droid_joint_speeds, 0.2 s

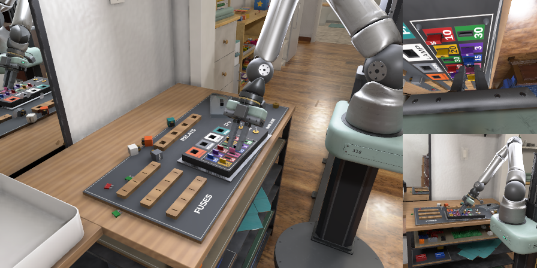R joints 122 44 51 139 -25 0 -53, 242 -335 60, 55 -7 -83, 9 100 -3, 17. Torso joints 481. Base. Camera 948 -71 521, -77 -41 -49, -47 88 0

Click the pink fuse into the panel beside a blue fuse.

[-0.08, 0.08, -0.10, -0.04, -0.02, -0.02, -0.02, 1.00, -0.001, 0.000, 0.000, 0.00]
